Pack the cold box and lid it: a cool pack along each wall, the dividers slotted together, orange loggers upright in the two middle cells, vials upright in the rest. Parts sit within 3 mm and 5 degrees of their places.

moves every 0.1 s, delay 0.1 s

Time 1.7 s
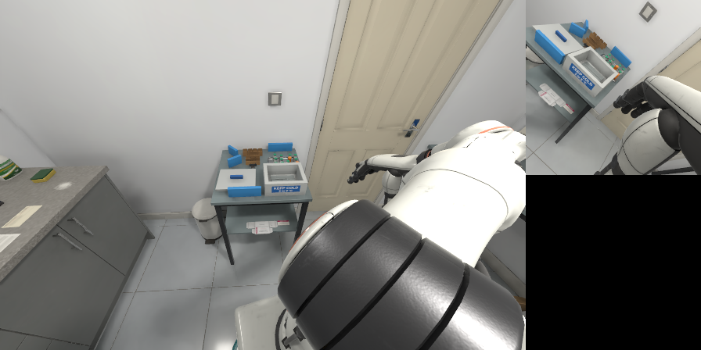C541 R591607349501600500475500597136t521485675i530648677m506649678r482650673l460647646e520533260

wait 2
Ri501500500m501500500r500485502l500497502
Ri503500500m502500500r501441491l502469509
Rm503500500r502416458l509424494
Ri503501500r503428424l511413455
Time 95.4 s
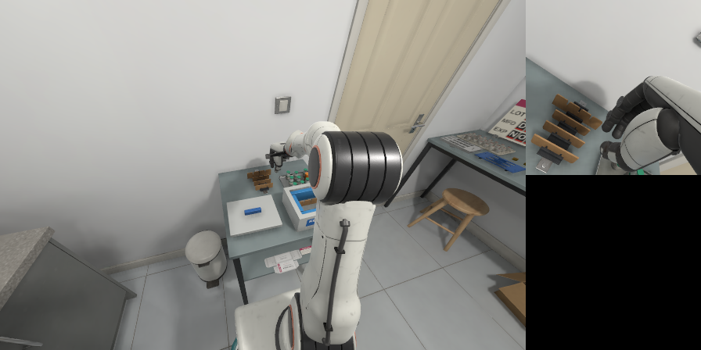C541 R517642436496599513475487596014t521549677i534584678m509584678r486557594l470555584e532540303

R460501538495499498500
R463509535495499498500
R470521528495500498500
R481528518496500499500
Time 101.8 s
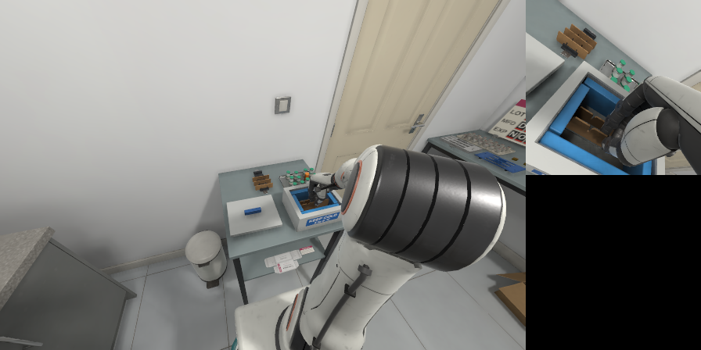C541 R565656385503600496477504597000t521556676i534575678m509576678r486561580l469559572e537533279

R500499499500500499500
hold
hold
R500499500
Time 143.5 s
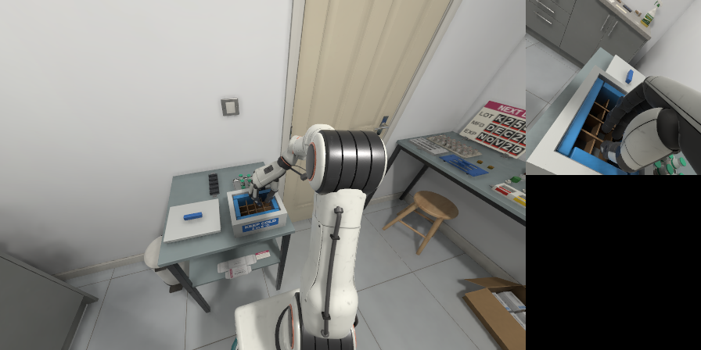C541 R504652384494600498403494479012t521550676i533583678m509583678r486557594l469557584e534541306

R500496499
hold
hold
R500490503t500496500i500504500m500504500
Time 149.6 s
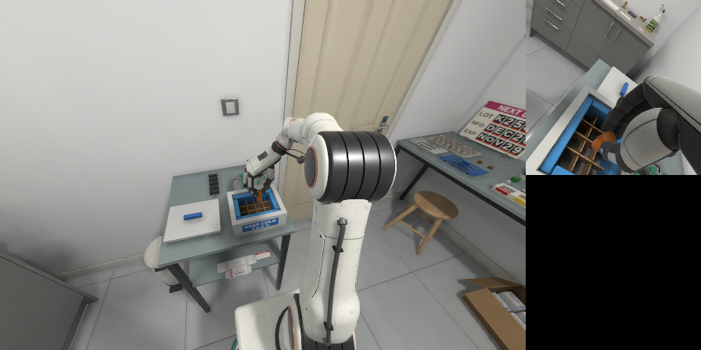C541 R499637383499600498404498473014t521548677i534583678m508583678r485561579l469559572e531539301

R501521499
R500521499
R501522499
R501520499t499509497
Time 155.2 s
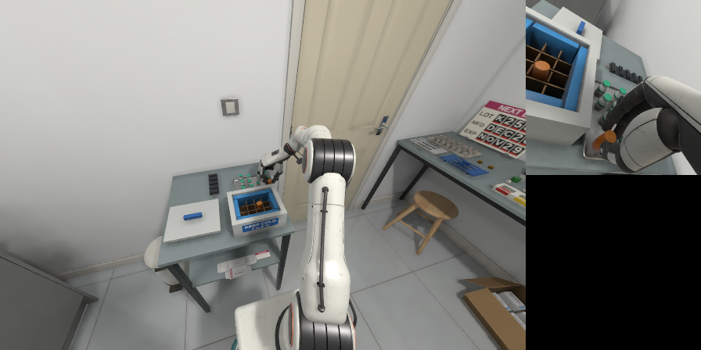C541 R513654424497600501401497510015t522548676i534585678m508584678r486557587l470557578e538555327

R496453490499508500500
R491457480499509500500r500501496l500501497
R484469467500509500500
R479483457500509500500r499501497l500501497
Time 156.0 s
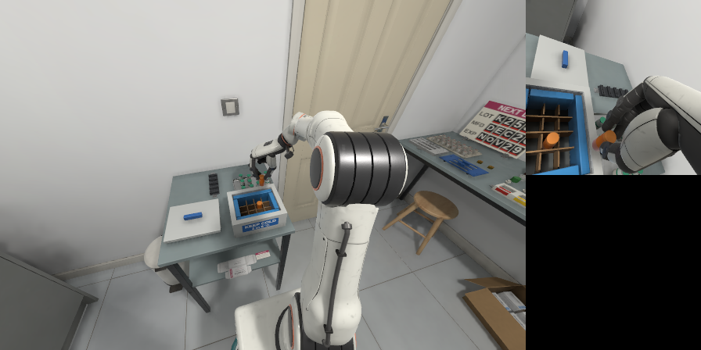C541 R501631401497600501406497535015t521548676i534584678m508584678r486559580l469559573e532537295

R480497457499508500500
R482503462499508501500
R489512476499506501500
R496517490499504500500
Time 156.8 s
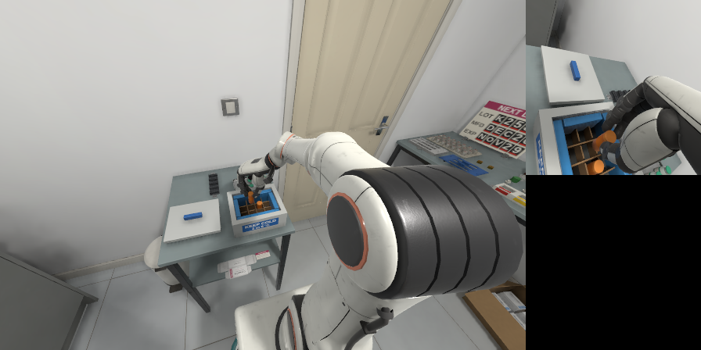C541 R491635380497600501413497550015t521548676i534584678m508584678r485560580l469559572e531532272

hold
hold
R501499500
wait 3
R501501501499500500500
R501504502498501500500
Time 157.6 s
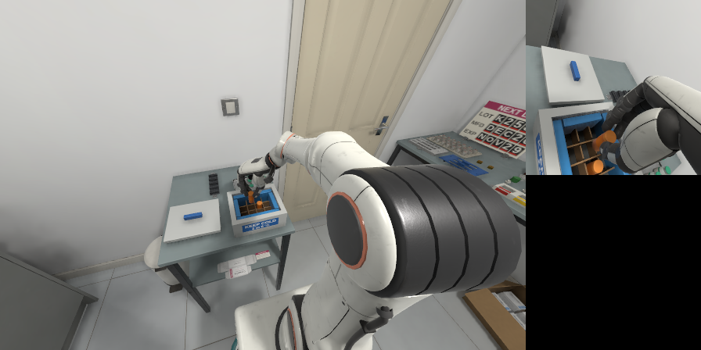C541 R491635380497600501413497549015t521548676i534584678m508584678r485560580l469559572e531532273

R501511501
R501518499499500500500
R501522499
R500522500
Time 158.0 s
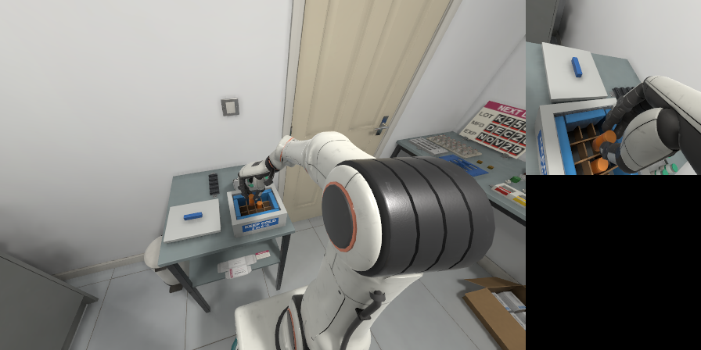C541 R491641380497600498413498550015t521548676i534584678m508584678r485560580l469559572e531533276

R500522499
R501521499
R501517499
R501512500
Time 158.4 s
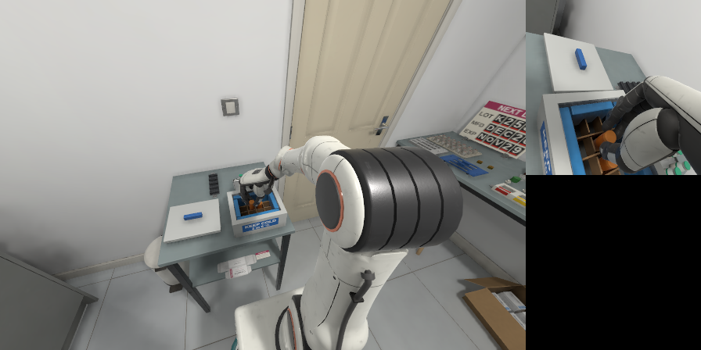C541 R491651380497600498413498550015t521548676i534584678m508584678r485560580l469559572e531533282

R500508499
R500504499t500507498i499496499m500497499
R500501499t500502500i500499500m500499500
Rt500499500i500501500m500501500
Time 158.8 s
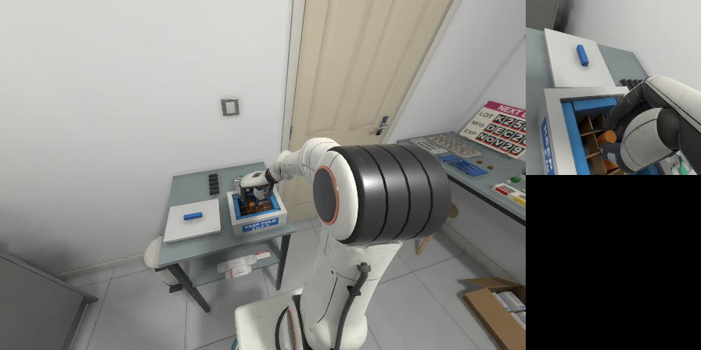C541 R491654380497600499413498550015t521548676i534584678m508584678r485560580l469559572e530534283

Rt500499500i500501500m500501500
Rt500498500i500502500m500502500
Ri500502500m500502500
hold
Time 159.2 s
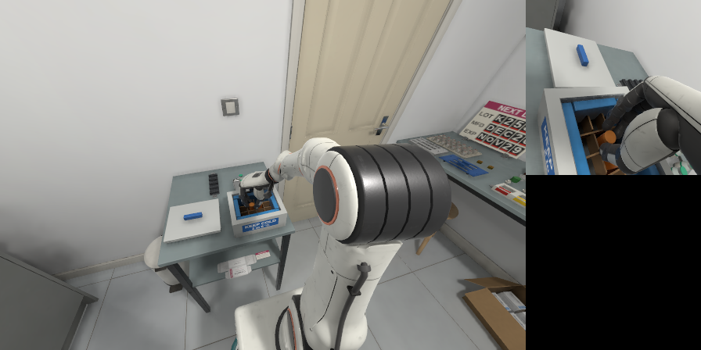C541 R491654380497600499413498550020t521546677i534587678m509586678r485560580l469559572e530534283

Ri500502500m500502500r500499502l501498503
Rr500499505l501497504
Rr501496507l501497508
Rr501498508l500499505
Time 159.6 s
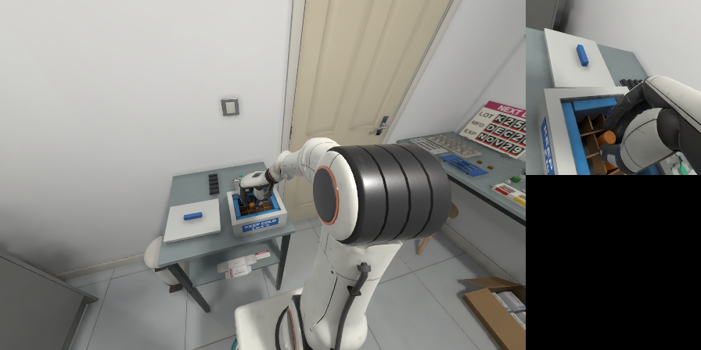C541 R491654380497600499413498550022t521545677i534588678m509588678r486558584l469556577e530534283

Rr500500506l500499503
Rr499500506l500500502
R501498500r499500503l501500502
R501488500r500500503l501500502
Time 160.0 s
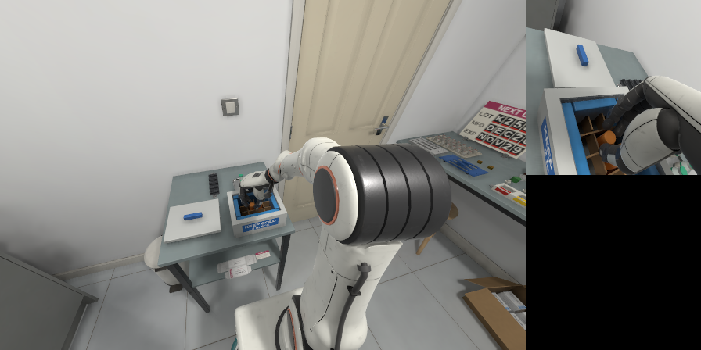C541 R491654380497600499413498550022t521545677i534589678m509588678r486557592l469556581e530534283

R499477503t500499500m500501500r500500502l501500502
R494472517501500500500l500500503
R488474531
R485478541501500500500
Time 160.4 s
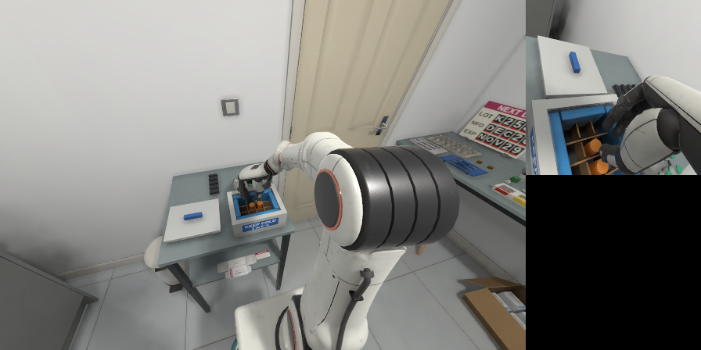C541 R488643388497600499414498550023t521544677i534589678m509589678r486557594l469556584e530534284

R483481545
R483487547
R483496546502501501500
R486516535
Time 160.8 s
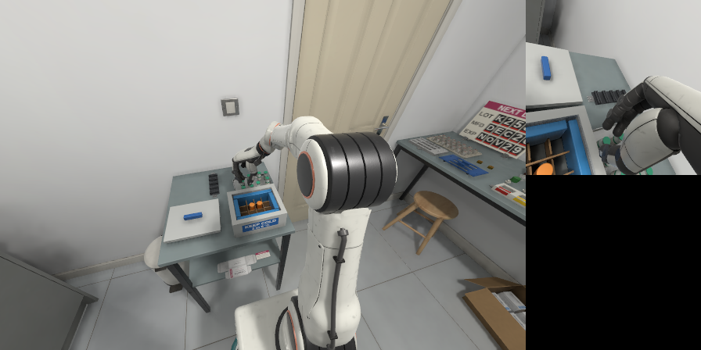C541 R482638406498600500414498550023t521544677i534589678m509589678r486557594l469556584e528537296

R491531523
R497533511
R500525503
R501514499502500500500
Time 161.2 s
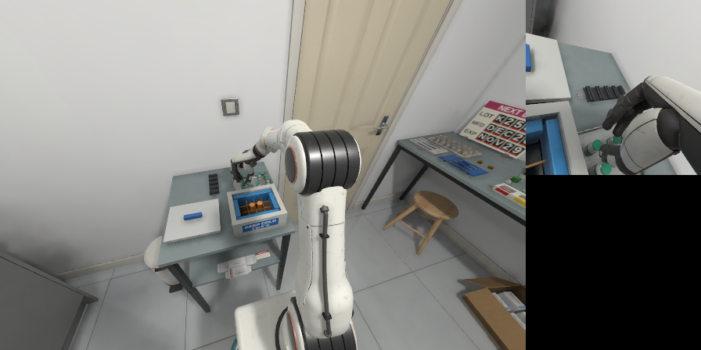C541 R478650415497600500414497551023t521544677i534589678m509589678r486557594l469556584e525543309

hold
R500500498
hold
hold
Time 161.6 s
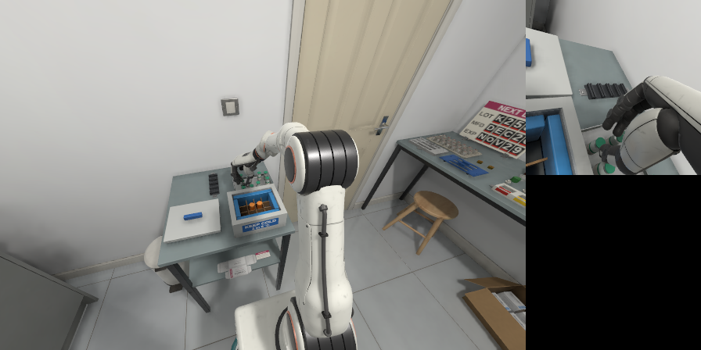C541 R478652415497600502414497550023t521544677i534589678m509589678r486557594l469556584e525543310

hold
R501500499
R502504500
R501514500
R501523499t501503500i500496500m500497500
R501519499t501505500i500494500m500495500
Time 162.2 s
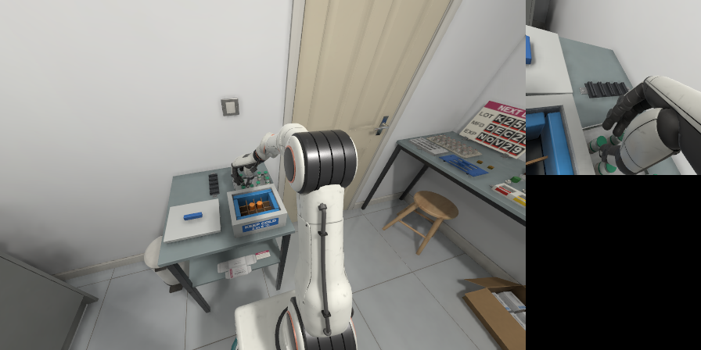C541 R478656415497600501414497550023t521544677i534589678m509589678r486557594l469556584e525544312

R501509499i500494500m500495500
Rt500505500i499493500m500494500
Rt500499500i499499500m500494500
Ri499500499m500494500
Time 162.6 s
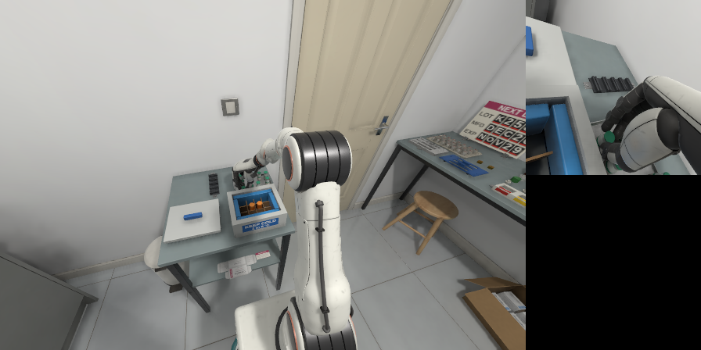C541 R479660415497600502414497550014t521548677i534583679m509583678r486557594l469556584e525545313

Rt501505499i499495499m500499499
Rt501510498i500493499m500500499r500500497l501500498
Rt501512497m500500498r500500496l501501496
R501498499i499493498m500497499r500500496
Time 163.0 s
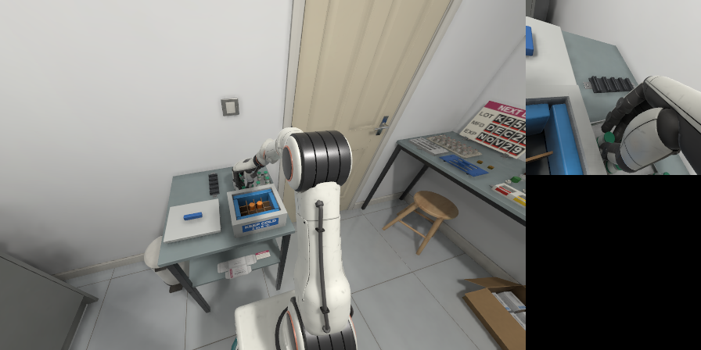C541 R479660415497600502414497550012t521548677i534582679m509581678r486557593l470556583e525545313

R501489499r500500496l501501496
R500477499500501501500m500496499r500500496l501501497
R500466500500504501500i498493497m500496498r500501496l501501497
R501459499500508500500r500501496l500501497
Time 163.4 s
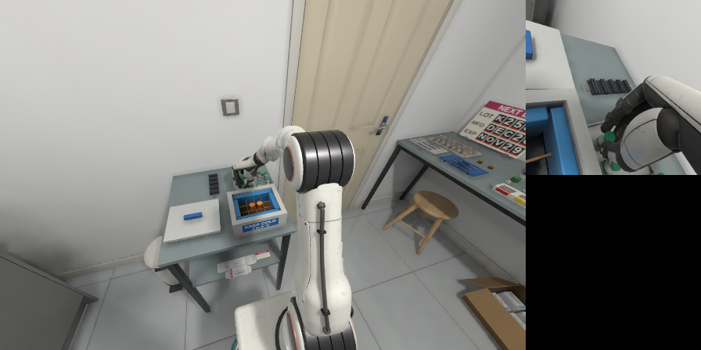C541 R479656415497600502414496551011t521549677i534582679m509581678r486557588l470557579e525544311

R505455495500510499500t501511497i498493497m500496498r500501496l500501497
R511455489500510499500r500501496l500501497
R521467479500511500500r500501496l500501497
R529479471500512500500l500501497
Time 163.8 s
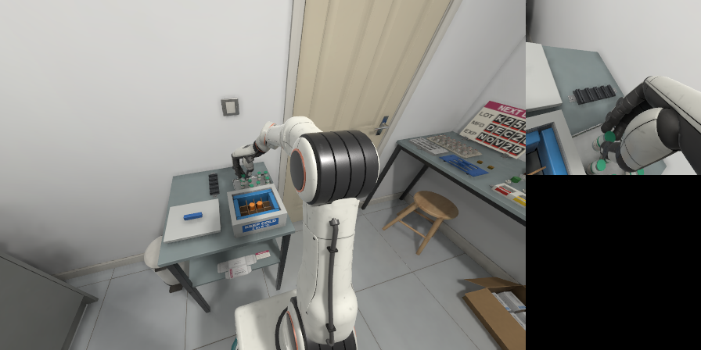C541 R482635412497600503423496564011t521549677i534581678m509581678r486558583l470559575e528536294

R534487466499511500500r499502497
R535490466499510499500
R535492465499510499500
R535493466499510499500
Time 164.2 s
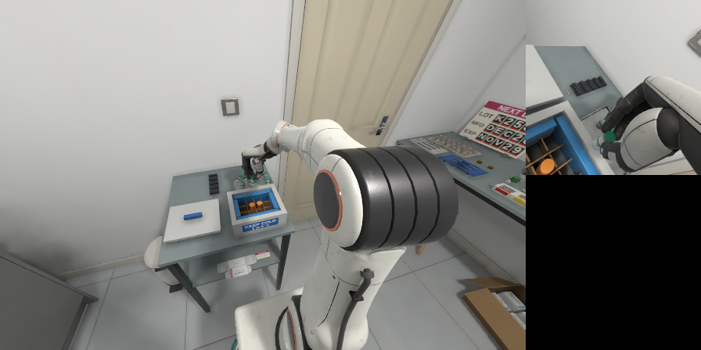C541 R494630399497600503434495575011t521549677i534581678m509581678r486560580l469560572e531533279

R531499470499510499500
R524506476499509499500
R515514485498507499500
R507517494498505499500
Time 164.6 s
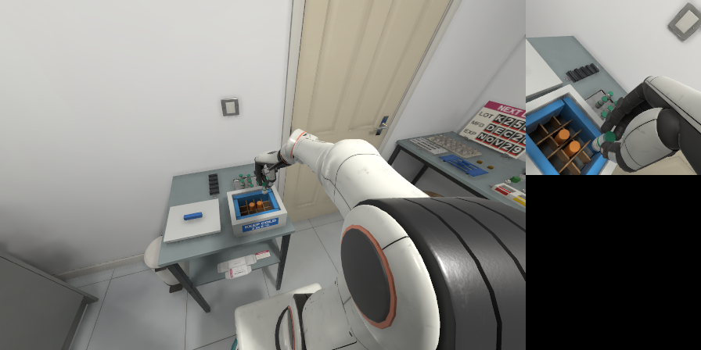C541 R507629387497600504446495584011t521549677i534581678m509581678r485560580l469560572e532533262

R502513498
R501504499500501499500
hold
hold
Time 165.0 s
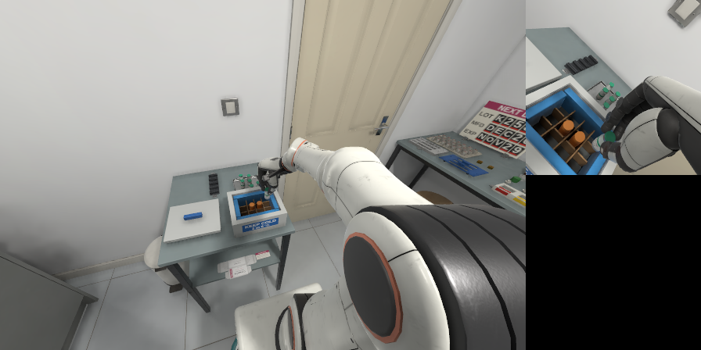C541 R509634385498600503450496587011t521549677i534581678m509581678r485560580l469560572e532533261

R500501500497501499500
R500504500496502499500
R500512500497502500500
R500519500
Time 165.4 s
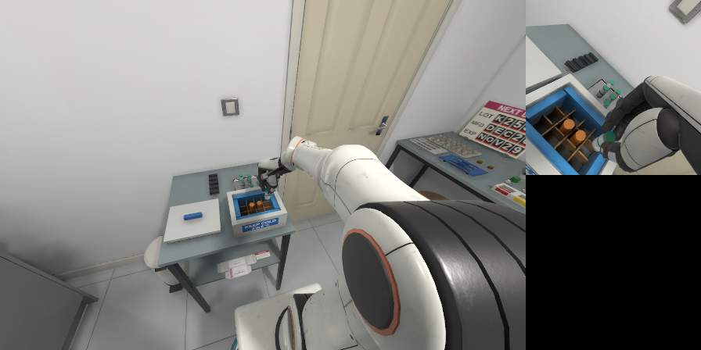C541 R508636385499600500452500588011t521549677i534581678m509581678r485560580l469560572e532532264

R501522500
R501522500t503512497r500501499
R501522499
R500521499
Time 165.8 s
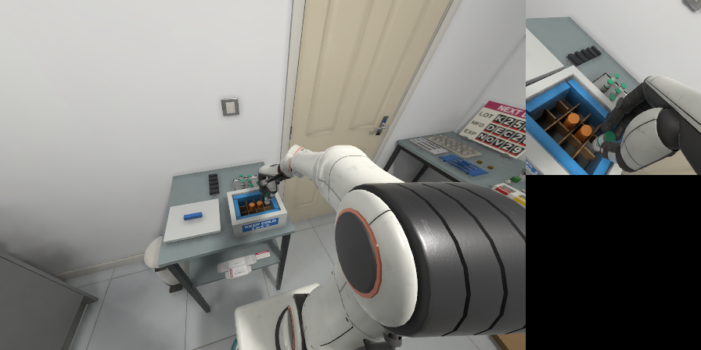C541 R509644385499600499452500588011t521549677i534581678m509581678r485560580l469560572e532532268

R500518499
R500513500
R501508499
R501504499t501508498i499494499m500497499
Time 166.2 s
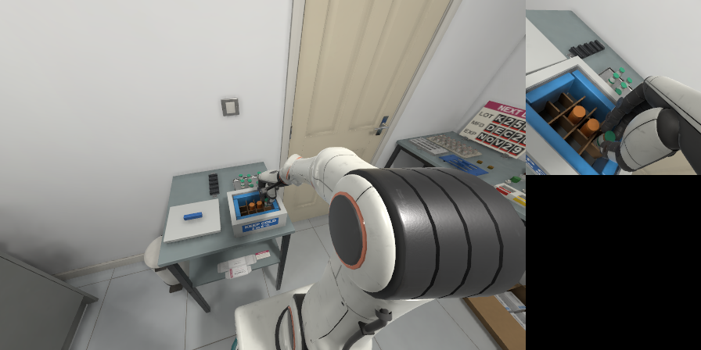C541 R508653385499600499452500588011t522549677i534582679m509581678r486561579l469560572e531532272

R500501499t500503499i500498499m500499499
R500500500t500499500i500501500m500501500
Rt500499500m500501500
Rt500498500i499502500m500502500
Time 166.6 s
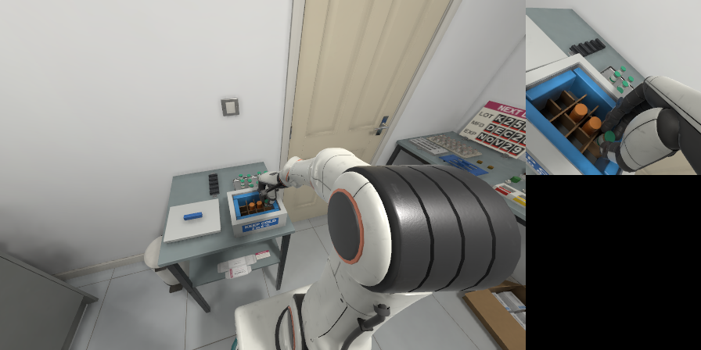C541 R508654385499600499452500588013t521548677i535583679m509582678r486561579l469560572e531532273

Rt500498500i500502500m500503500
Rt500497500i500503500m500503500
hold
Rt500501500i500502500m500502500r500499502l500499502
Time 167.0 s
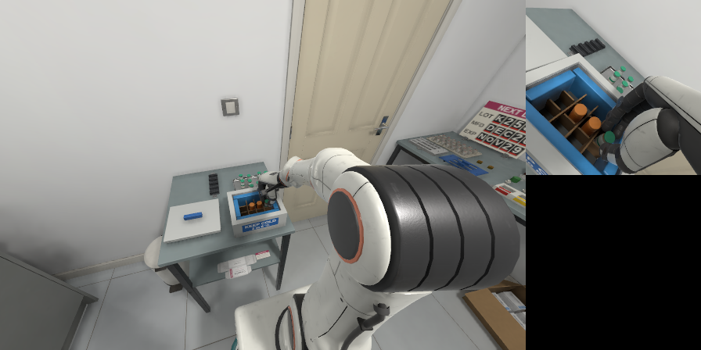C541 R508654385499600499452500588018t521546677i534585679m509584678r486561579l469560572e531532273

Rr500496504
Ri499500499r501497509l500497507
Rr500499506l502496506
Rr500500504l501498507
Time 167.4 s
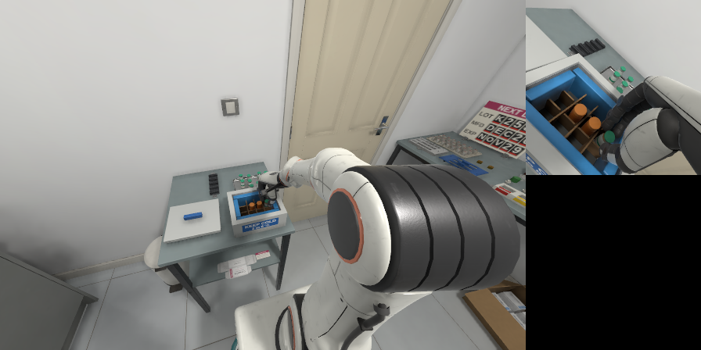C541 R508653385499600499452500588019t521546677i534587678m509586678r486557586l469557577e531532273

Rr500500503l501499506
Rr500500503l500501504
Rr500500503l500500503
R500498499r500500503
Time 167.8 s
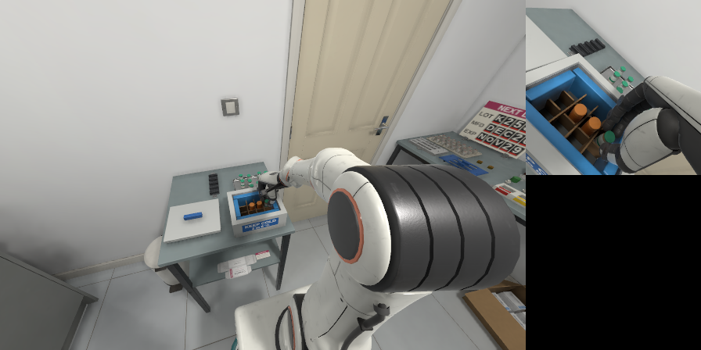C541 R508653385499600499452500588019t521546677i533587678m509586678r486557590l469556584e531532273

R500497499r500500503l501499501
R500495500
R501493500
R501490499
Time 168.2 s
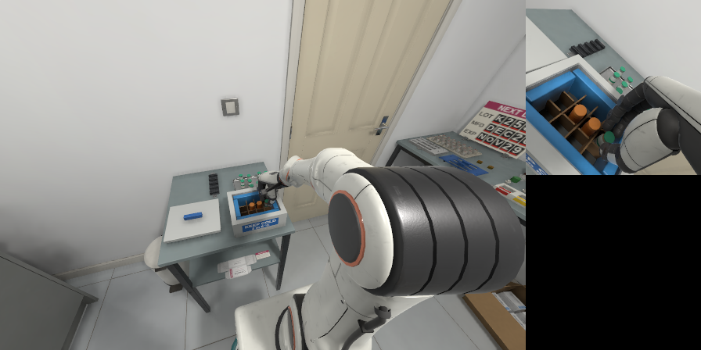C541 R508652385499600499452500588019t521546677i533587678m509586678r486557593l470555585e531532272

R500487500
R496483508500501500500
R490481517500503500500
R484481527500505500500
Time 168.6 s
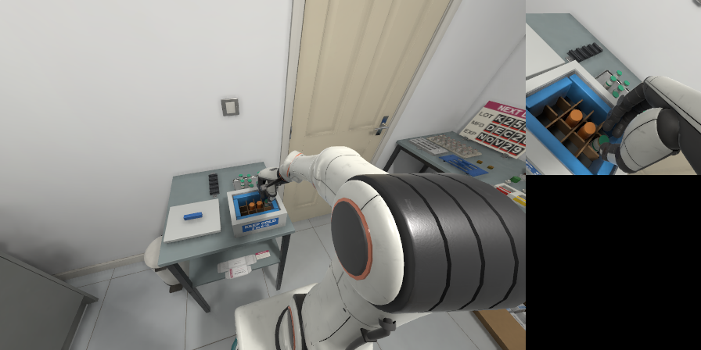C541 R508647386499600499453500588019t521546677i533587678m509586678r486557593l470555585e531532270

R479482535501507500500
R476483539502508500500
R475485539502508500500
R476493539502510500500
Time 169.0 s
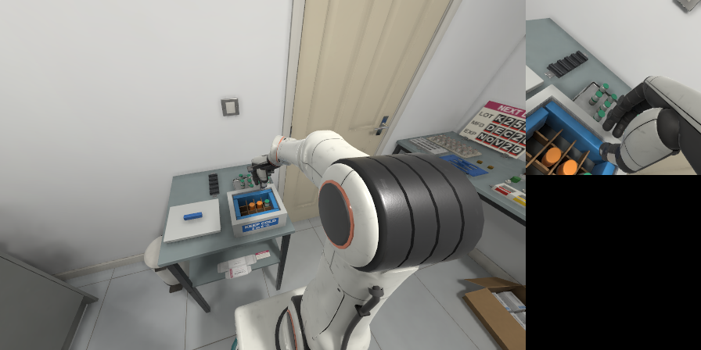C541 R499639401499600500462500592019t521546677i533587678m509586678r486557593l470555585e530533279

R478504537502512500500
R483520528503511500500
R489531517503508500500
R495531506502506500500
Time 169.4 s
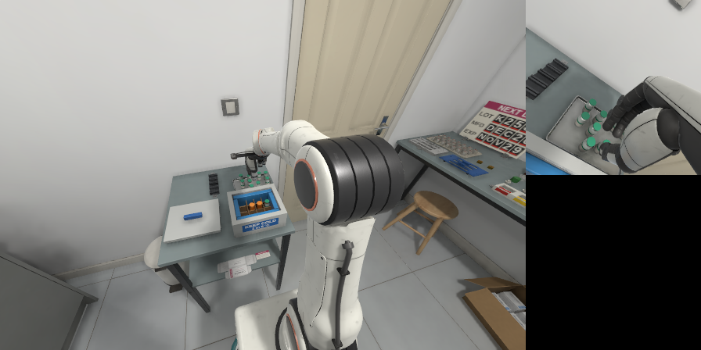C541 R490641416500600501477499597019t521547677i533587678m509586678r486557593l470555585e526536292

R499523500502504500500
R501512498
hold
hold
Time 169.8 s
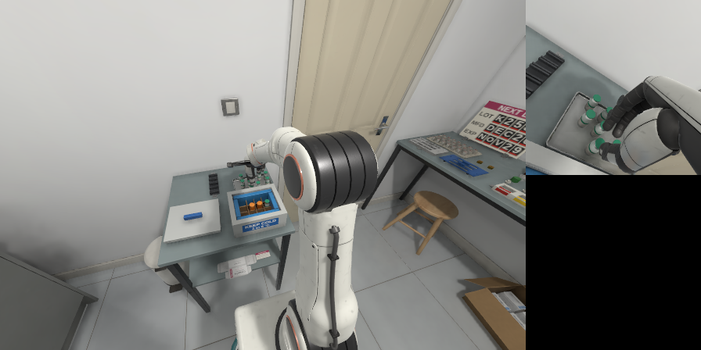C541 R489652418500600503483497598019t521547677i533587678m509586678r486557593l470555585e524538297

hold
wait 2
R502499499
hold
hold
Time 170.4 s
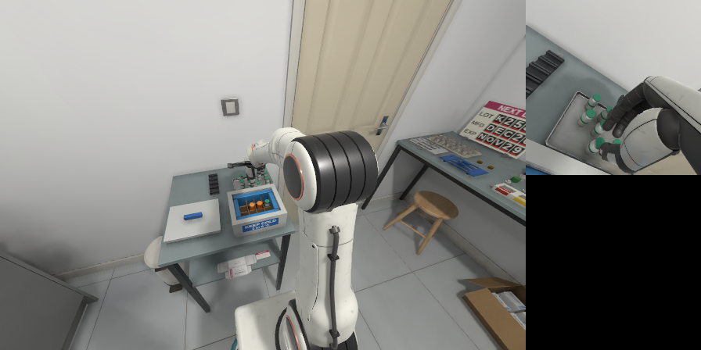C541 R489651418500600503483497598019t521547677i533587678m509586678r486557593l470555585e524538297

hold
R501501498500501500500
R501504497
R500514498
R500522499t500504500i500498500m500497500
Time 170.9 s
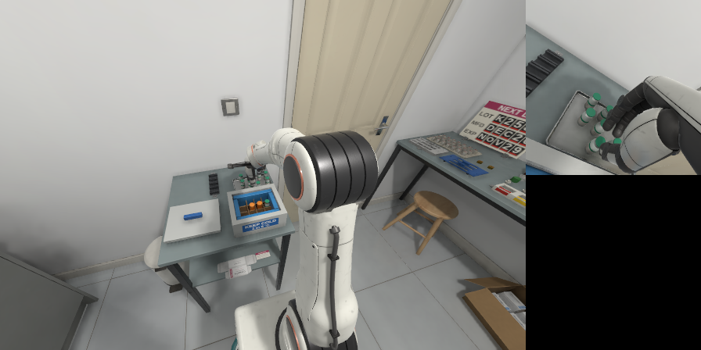C541 R489652418500600503483497599019t521547677i533587678m509586678r486557593l470555585e524538297

R501519499t500506500i500496500m500495500
R501509499t500506500i500495500m500495500
Rt500500499i500501500m500495500
Rt500505498i500498499m500499499
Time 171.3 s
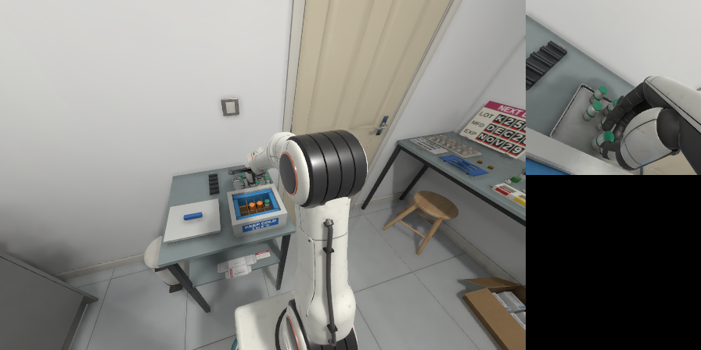C541 R489660418500600503483497599014t521549678i534585678m509583678r486557593l470555585e523539301

Rt501509497i499497498m500498498r500500497l500501497
Rt501511497i499495498r500500496l501500496
Rt501509498i499496499r500500496l501501496
Rt501508498r500500496l501501496
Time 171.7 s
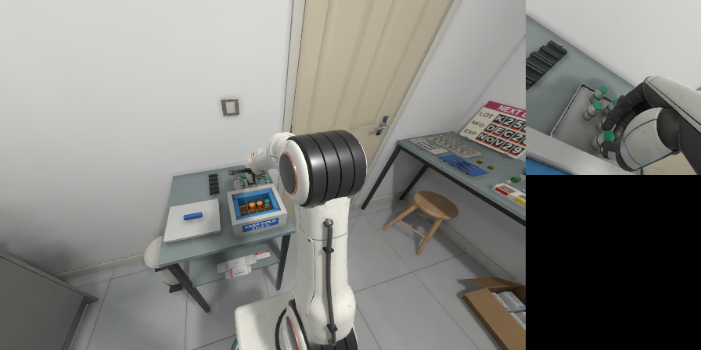C541 R489660418500600503483497599012t521550676i534586678m509582677r486557590l470556582e523539301

R501497499t501507498r499500496l501501496
R501489499r499501496
R500478500r500501496l500501497
R500465500r500501496l500501497
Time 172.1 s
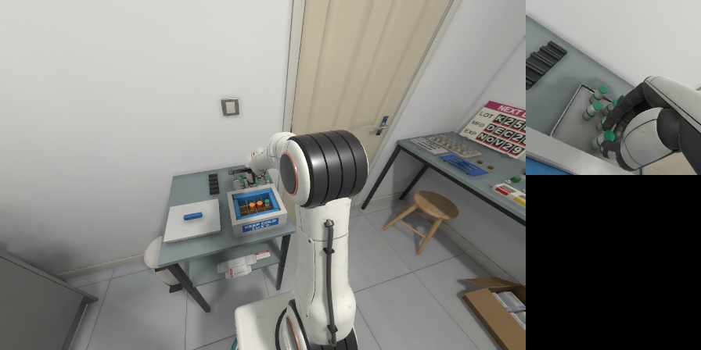C541 R489657418500600503483497599013t521550676i534586678m509583677r486558585l470557578e523538298

R500458498
R500454492t501508498i499494498m500497499r499501497l500501497
R498455485t501509498
R496463472500503500500t501510497m500496498r499502498l500501498
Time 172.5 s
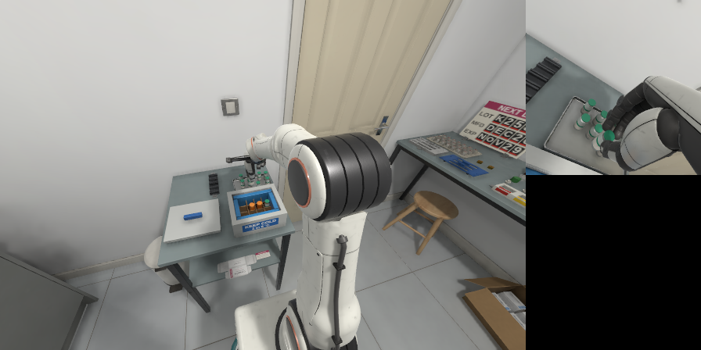C541 R489639416500600504484496599012t521550676i534586678m509583678r486558581l469558574e526535288

R494474460499506500500
R492481453499506500500r500502499l500501499
R492484451499506500500i499494498r500502499
R493487451499506500500
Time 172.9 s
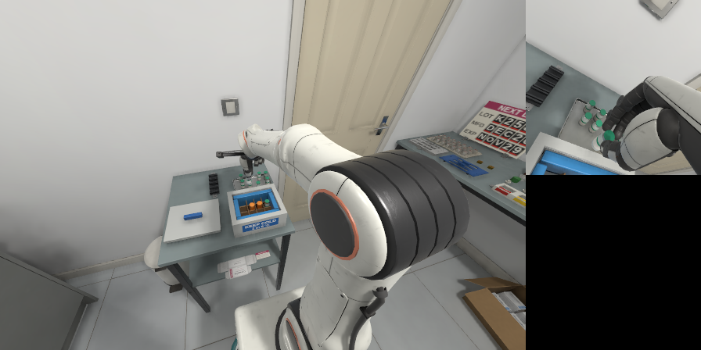C541 R486628399500600505491495600012t521551676i534586678m509582677r486560580l469559573e531532270

R493491452499506499500
R493504458498504499500
R495518468498503500500
R497524482
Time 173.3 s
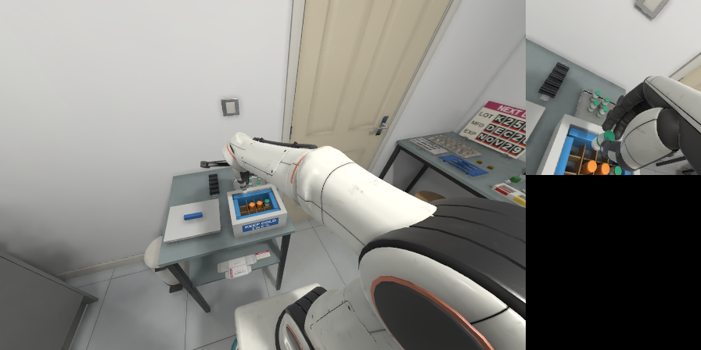C541 R482627381500600505499495600012t521551676i534585678m509582677r486561579l469560572e537533259

R499522493
R500514498
hold
hold
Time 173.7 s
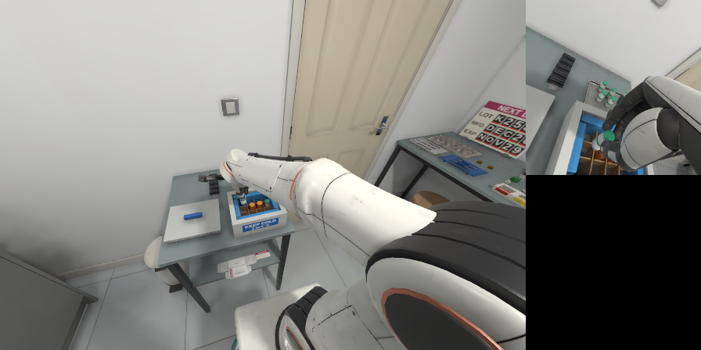C541 R482634377500600504500496600012t521551676i534585678m509582677r486561579l469560572e537533259

hold
R502501500499498501500
R502504500499496503500
R501511500
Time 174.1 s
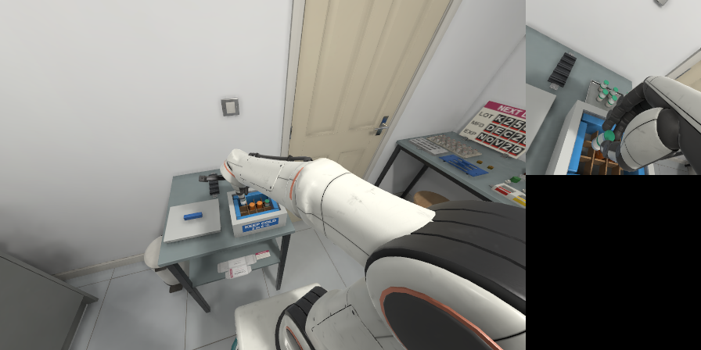C541 R482635377499600503498497600012t521551676i534585678m509582677r486561579l469560572e537533259

R501518500
R501522500500500501500
R501523500
R501522500
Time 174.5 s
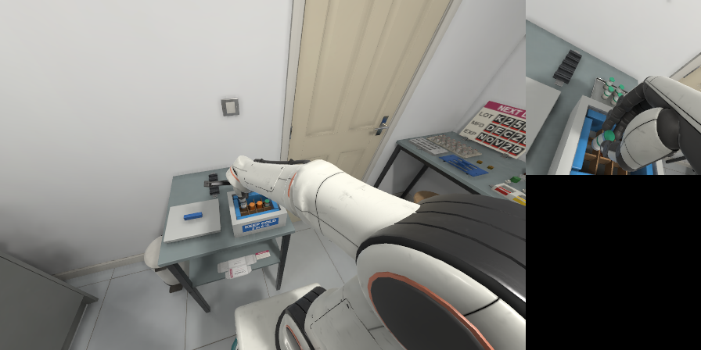C541 R482643377497600502496498600012t521551676i534585678m509582677r486561579l469560572e535532263

R501522499
R501518499
R500512500
R500508500
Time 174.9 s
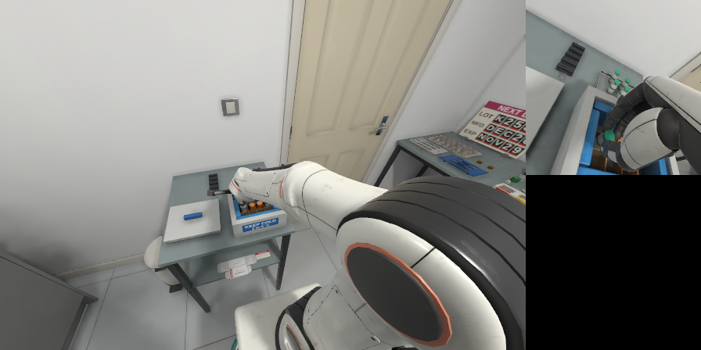C541 R482652377497600502496498600012t521551676i534585678m509582677r486561579l469560572e532532267

R501504500t501507498i499495498m500498499
R501502500t500502500i500498500m500499500
Rt500499500i500501500m500501500
Rt500499500i500502500m500501500
